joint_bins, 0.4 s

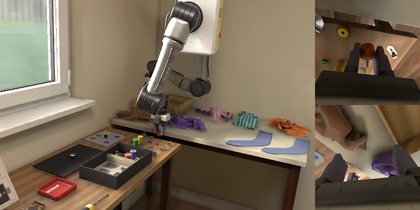R joints -12 -5 18 123 0 -110 20, 290 -313 198, 0 0 -100, -62 -78 -1, 94. L joints 18 11 -91 93 18 -82 -14, 171 -40 55, 0 0 -100, -98 21 0, 29. Torso joints 622. Base. Camera -171 1535 638, 22 -94 -26, -97 -24 6

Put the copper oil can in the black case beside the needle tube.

128 128 128 128 128 128 128 255 141 165 134 173 142 117 124 0 128 128 128 128
